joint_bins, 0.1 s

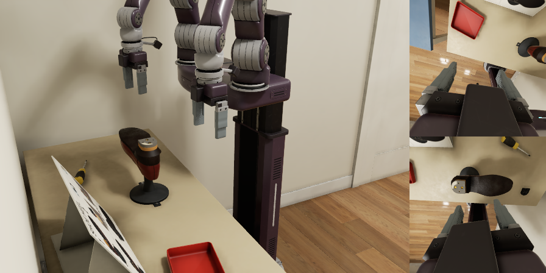R joints -29 15 14 106 0 46 21, 378 -10 383, -1 0 -100, 14 -99 0, 72. L joints 36 13 16 106 0 44 -36, 350 401 378, 0 0 -100, 0 -100 0, 94. Torso joints 833. Base. Camera 897 1264 795, -48 -78 -40, -85 53 -1

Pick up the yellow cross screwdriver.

137 135 133 126 127 118 105 195 128 128 128 128 128 128 128 255 128 128 128 128
